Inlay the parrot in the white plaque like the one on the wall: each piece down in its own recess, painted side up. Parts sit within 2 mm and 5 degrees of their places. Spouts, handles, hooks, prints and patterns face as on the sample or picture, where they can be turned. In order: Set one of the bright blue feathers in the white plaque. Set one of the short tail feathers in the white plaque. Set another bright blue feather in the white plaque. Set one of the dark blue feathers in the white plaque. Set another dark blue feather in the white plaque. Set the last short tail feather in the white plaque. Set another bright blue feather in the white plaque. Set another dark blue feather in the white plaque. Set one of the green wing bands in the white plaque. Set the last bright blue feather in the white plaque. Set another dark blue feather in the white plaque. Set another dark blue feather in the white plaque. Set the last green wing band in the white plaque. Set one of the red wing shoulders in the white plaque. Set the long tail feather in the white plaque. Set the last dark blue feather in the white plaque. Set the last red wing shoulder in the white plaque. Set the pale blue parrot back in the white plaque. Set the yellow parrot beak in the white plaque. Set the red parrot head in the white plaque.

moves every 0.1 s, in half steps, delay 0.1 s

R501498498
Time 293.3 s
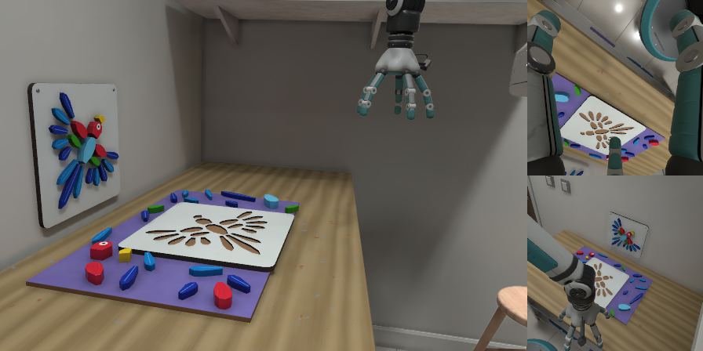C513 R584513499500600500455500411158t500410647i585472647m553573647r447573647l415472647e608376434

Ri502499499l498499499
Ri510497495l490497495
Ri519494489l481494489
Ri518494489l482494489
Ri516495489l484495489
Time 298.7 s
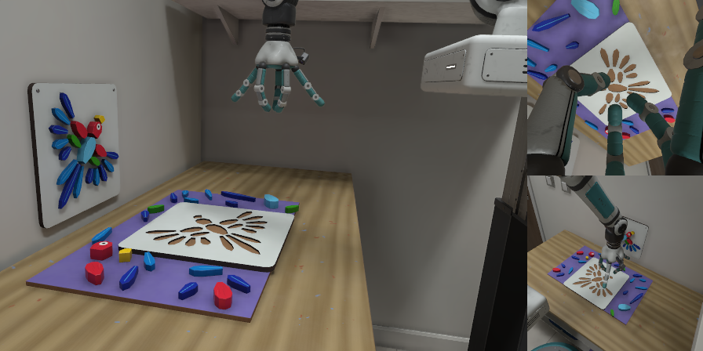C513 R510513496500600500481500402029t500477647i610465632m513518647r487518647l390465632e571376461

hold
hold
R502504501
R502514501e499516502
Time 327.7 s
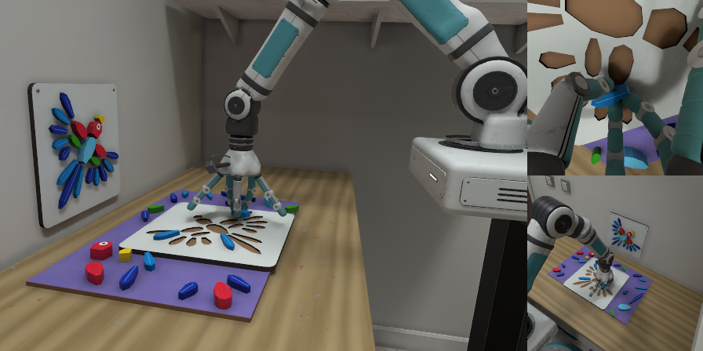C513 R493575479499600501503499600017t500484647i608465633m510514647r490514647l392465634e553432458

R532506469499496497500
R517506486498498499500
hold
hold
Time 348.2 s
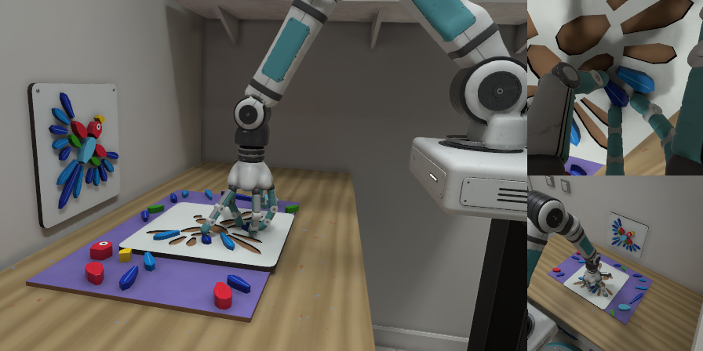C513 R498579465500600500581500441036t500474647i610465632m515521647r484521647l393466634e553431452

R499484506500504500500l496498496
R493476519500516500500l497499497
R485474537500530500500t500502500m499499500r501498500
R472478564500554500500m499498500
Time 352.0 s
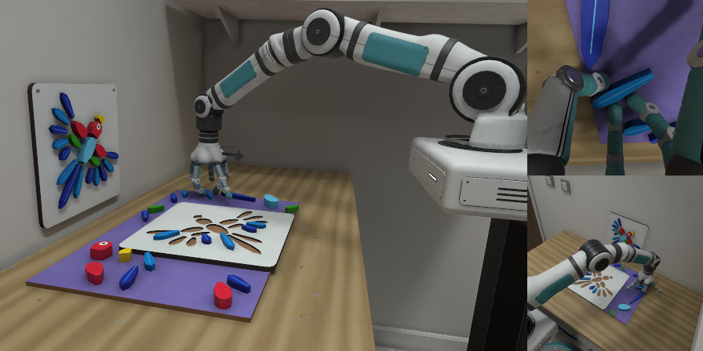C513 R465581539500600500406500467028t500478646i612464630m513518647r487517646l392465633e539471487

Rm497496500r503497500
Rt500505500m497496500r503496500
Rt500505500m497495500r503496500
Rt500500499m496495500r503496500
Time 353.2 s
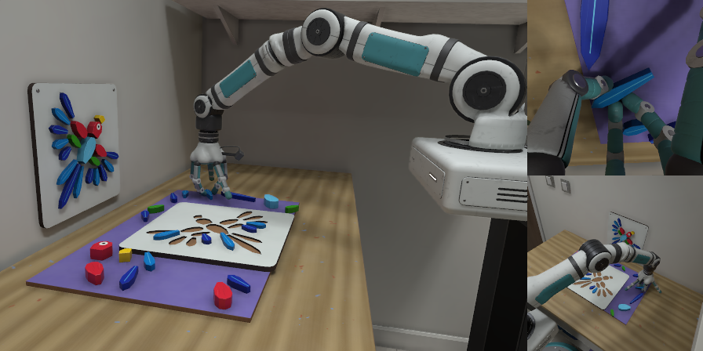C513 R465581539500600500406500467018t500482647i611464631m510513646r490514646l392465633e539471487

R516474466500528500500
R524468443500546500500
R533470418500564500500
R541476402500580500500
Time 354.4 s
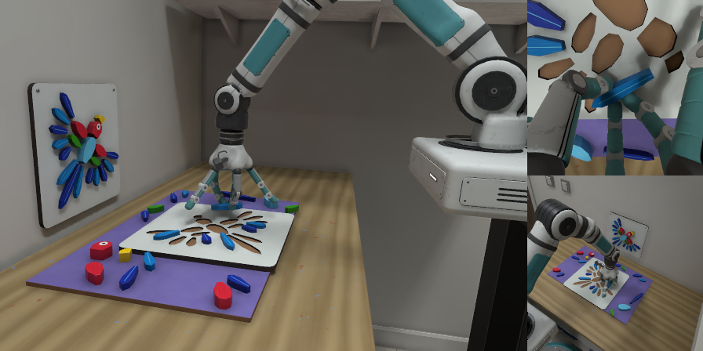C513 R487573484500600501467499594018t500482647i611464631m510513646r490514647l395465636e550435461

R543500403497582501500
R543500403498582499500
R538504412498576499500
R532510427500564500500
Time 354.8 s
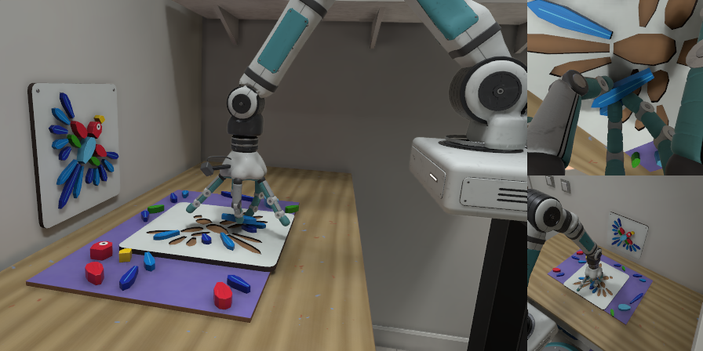C513 R495573462500600500528500596018t500482647i611464631m510513646r490514647l395465636e554429451

R524512447500546500500
R515512472498526499500
R507508490497512501500
hold
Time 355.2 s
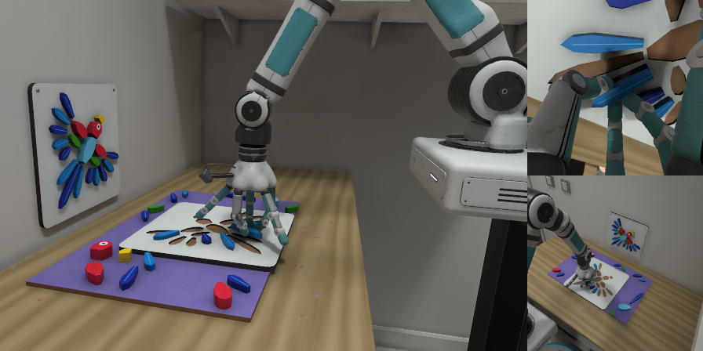C513 R499576452500600500555500584018t500482647i611464631m510513646r490514647l395465636e555428446

hold
R502498501
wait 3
R503498503
hold
hold
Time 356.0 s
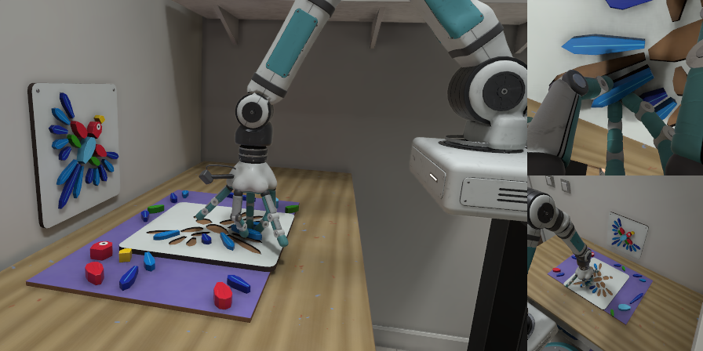C513 R499576452500600500555500583018t500482647i611464631m510513646r490514647l395465636e555428446

hold
R502502501
R502504501
R502506501
R502506501
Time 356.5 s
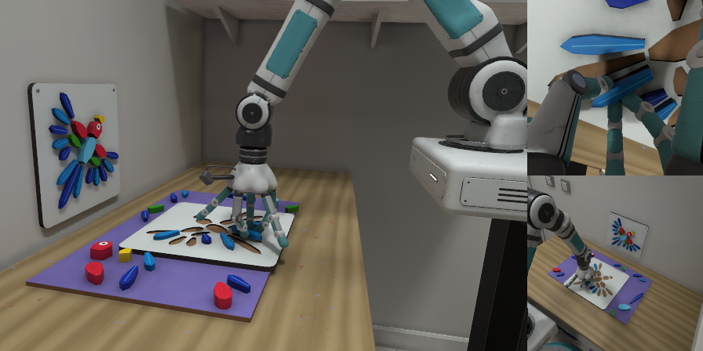C513 R499577452500600500555500583018t500482647i611464631m510513646r490514647l395465636e554428446

R502504501
R501504503r500499499l496499497
Rt500501500m500499500r500499500l499500499
Rt500499500m500501500r500501500l501500500
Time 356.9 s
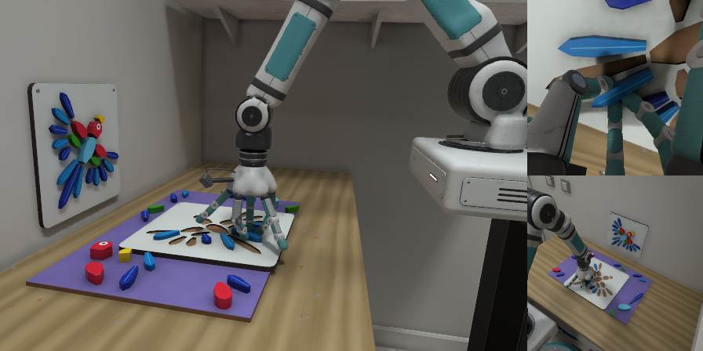C513 R499579452500600500555500583018t500482647i611464631m510513646r490514646l394465636e553429446

Rm501501500r499501500l501500501
hold
hold
Rt500499500
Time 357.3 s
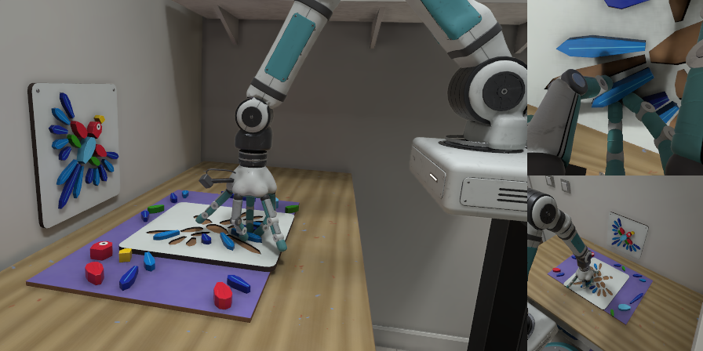C513 R499579452500600500555500583020t500482647i611464631m510514646r489514646l397466637e553429446

hold
hold
hold
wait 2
R502492501
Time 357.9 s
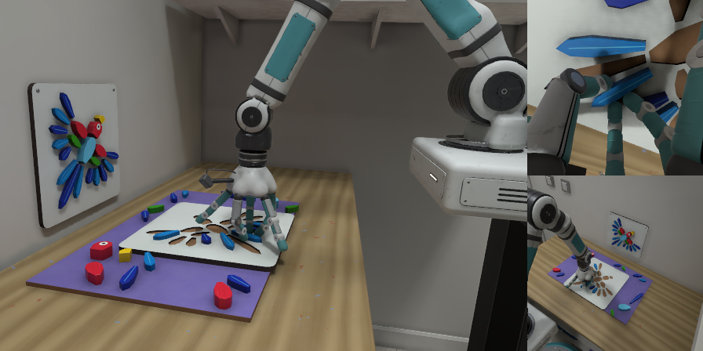C513 R499579452500600500555500583021t500481647i611464631m511514646r489515646l395466636e553429446

R499484497
R487476490500504500500i501500499l496499497
R469472477501510498500t500499500m501502500r499502500l494498495
R441478460500518500500t500497500i502499498m503504500r498504500l495499496
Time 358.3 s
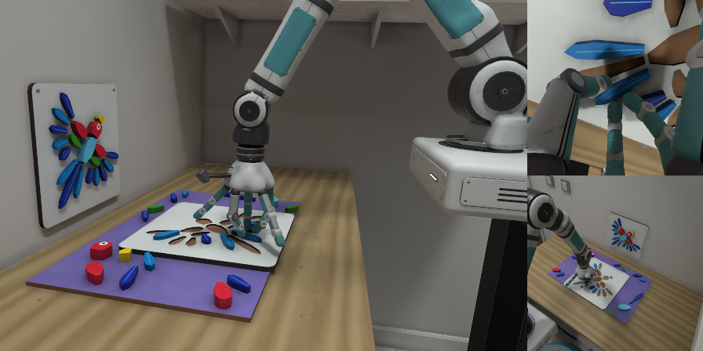C513 R497575451500600500557500582021t500481647i610464631m511515646r489515646l394465635e554428445

R420484443500526500500r498503500l496499496
R407492435500530500500l496499497
R402496431500532500500
R401500428499532502500
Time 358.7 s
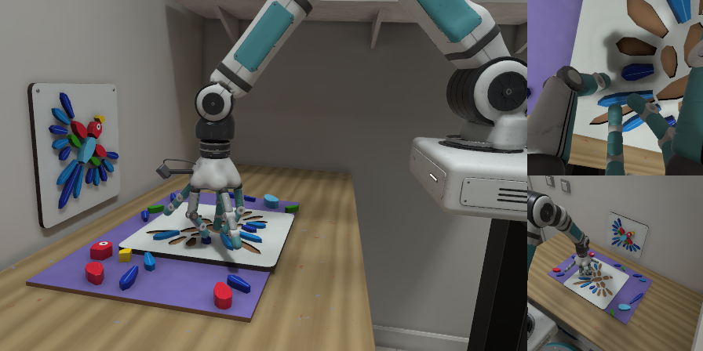C513 R479573438501600501572499569029t500478647i612463630m513518646r487518646l390464632e548433439

R404504431499532502500
R417512442499528502500
R433516454499522502500
R459516470499514502500
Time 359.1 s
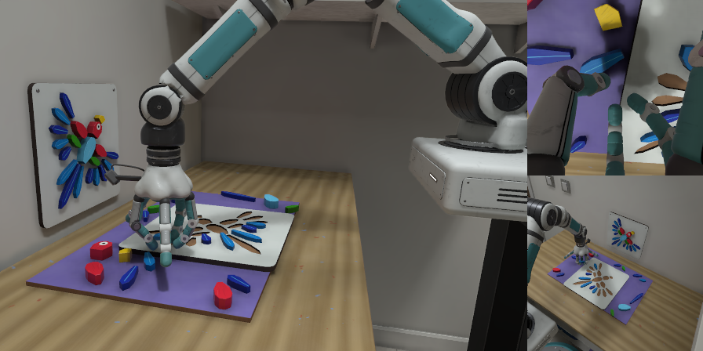C513 R458575424501600501586499552029t500478647i612463629m513518646r487518646l388463629e538445432

R482512487499506502500
R496506498499502502500
R500500500
hold
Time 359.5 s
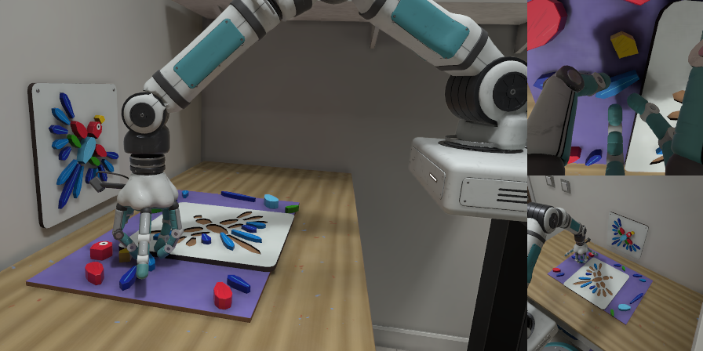C513 R454577421500600500588500547029t500478647i612463629m513518646r487518646l388463629e534451430

hold
R504502502
R501506503
R501510503
R501510503
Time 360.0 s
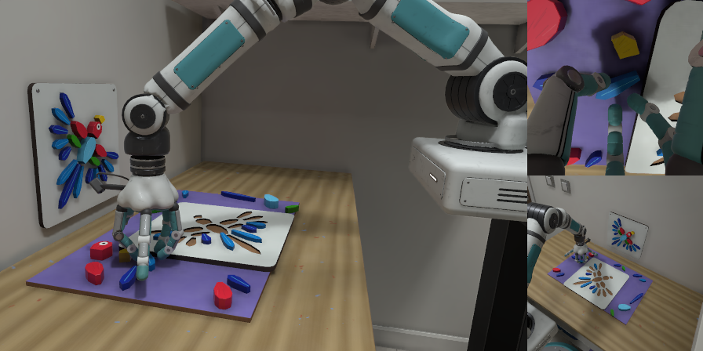C513 R454578421500600500588500547029t500478647i612463629m513518646r487518646l388463629e533452430

R502508501
R502506501
R504504502
hold
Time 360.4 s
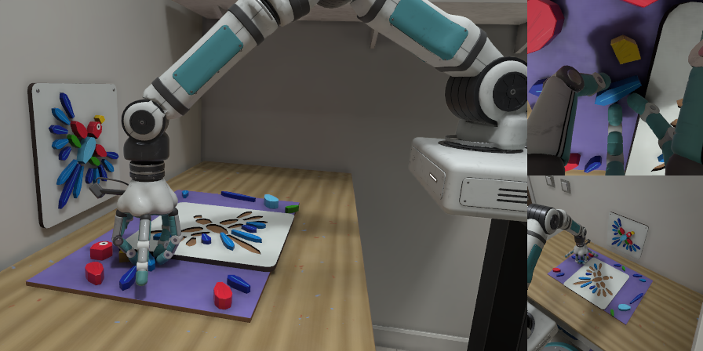C513 R454580421500600500588500547029t500478647i612463629m513518646r487518646l388463629e533453430

hold
Rt500502500m499499500r501499500
Rt500505500m497496500r503496500
Rt500505500
Rt500505500m497496500r503496500
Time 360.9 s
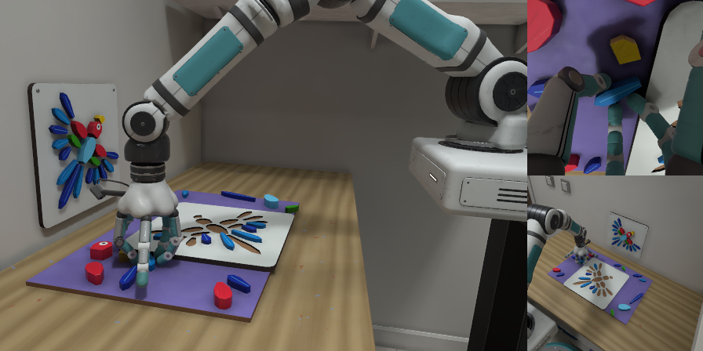C513 R454581421500600500588500547026t500480647i612463629m513517647r488517647l388463629e533453430

Rt500506500m497496500r503496500
Rt500500499m498498500r500500499
R502498501t500502498r501498498l501500501
Ri499501501m500499498l502501502
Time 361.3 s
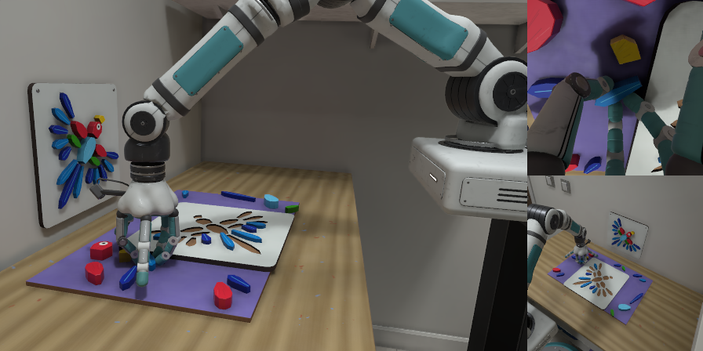C513 R454581421500600500588500547020t500483648i612463629m510515648r490515647l388463629e533453430

Ri498501502l503501503
Rr500498500
hold
hold
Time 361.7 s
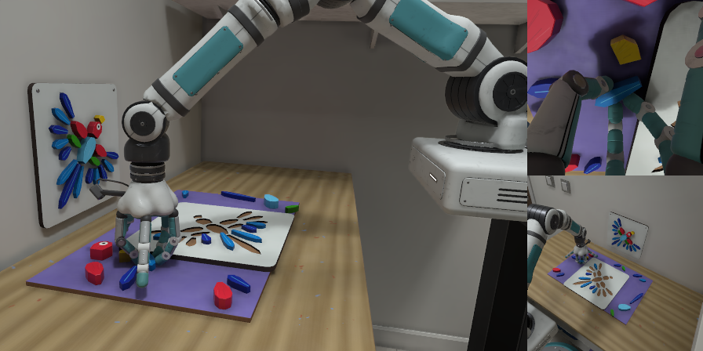C513 R454581421500600500588500547020t500483647i610464632m510515646r490515646l390464632e533453430

R502490501
R505482504500498500500
R514474517500488500500
R523468535500474500500
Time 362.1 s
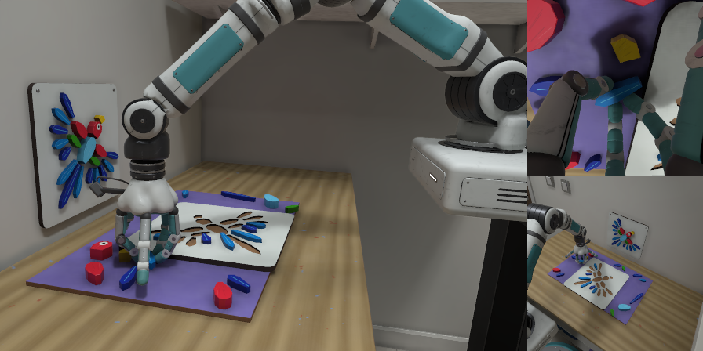C513 R454579421500600500588500548020t500483647i610464632m510515646r489515647l391464632e533452430

R541470559500456500500
R556478579500440500500
R566488595498428499500
R570494601498422499500
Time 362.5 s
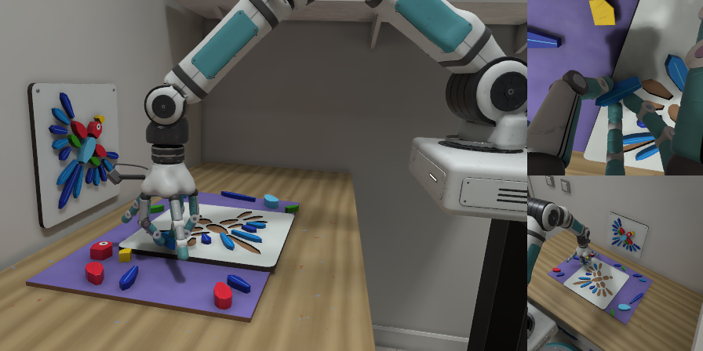C513 R462574433500600500569500573020t500483647i610464632m510515646r489515647l391464632e539443436

R574498602500420500500
R574498602502420501500
R574498602501420498500
R572498602501420498500
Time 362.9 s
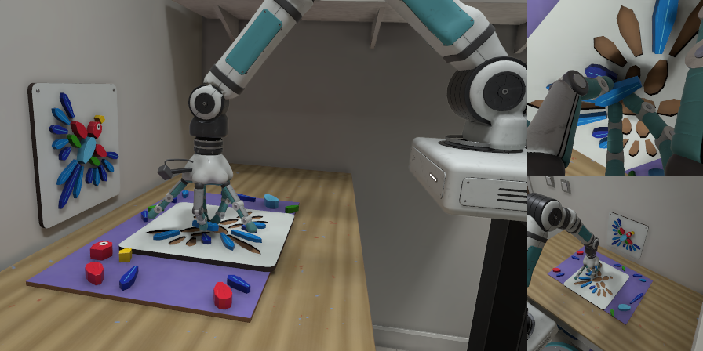C513 R478573455499600500516500599020t500483647i610464632m510515646r489515647l391464632e547435447

R572500602500420500500
R569502598502424501500
R561508583503434499500
R547512566501446498500
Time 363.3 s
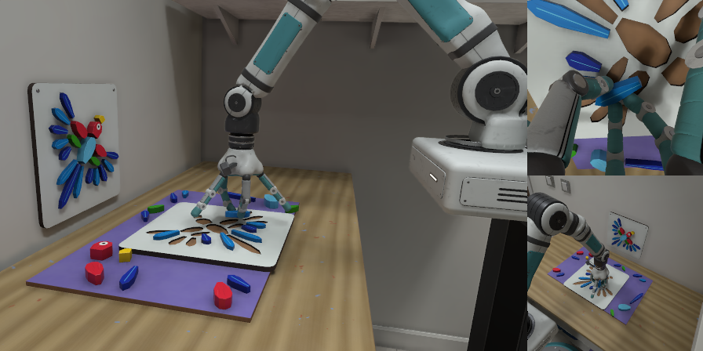C513 R494574476499600500459500591020t500483647i610464632m510515646r489515647l391464632e554431457

R529512542501466498500
R515510520500484500500
R506504507500494500500
R504500502
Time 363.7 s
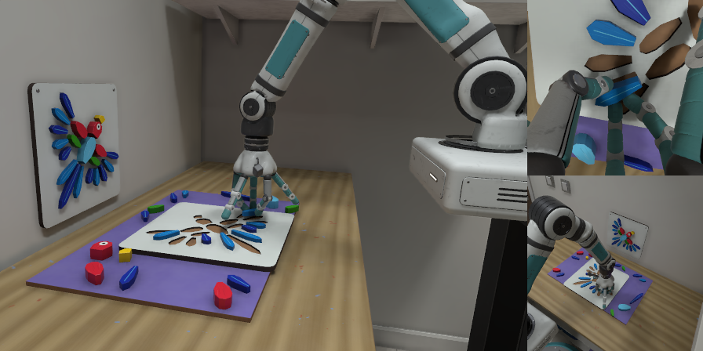C513 R501576486500600499435500576020t500483647i610464632m510515646r489515647l391464632e555431462

hold
R503498499502500501500
hold
hold
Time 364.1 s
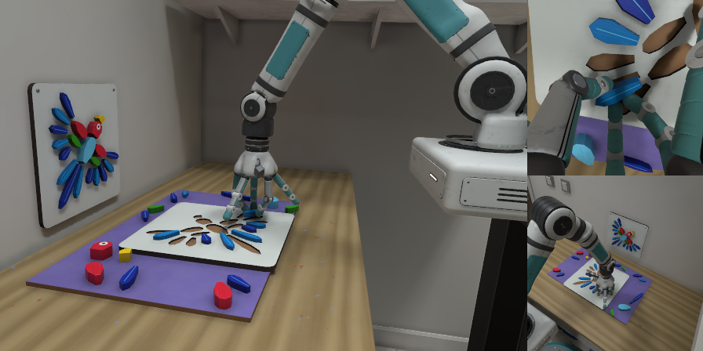C513 R501577486500600500435500576020t500483647i610464632m510515646r489515647l391464632e556431462

R502502501
R502504501
R502506501
R502506501
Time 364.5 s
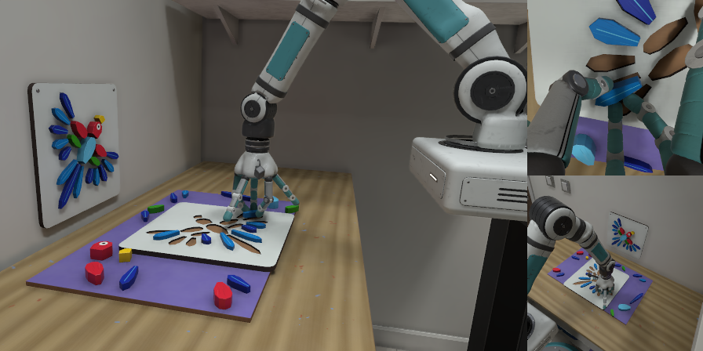C513 R501577486500600500435500576020t500483647i610464632m510515646r489515647l391464632e555431463

R502504501
R502504501t500502499m500499500r501498499
Rt500501500m500499500r500499500
Rt500499500m500501500r500501500
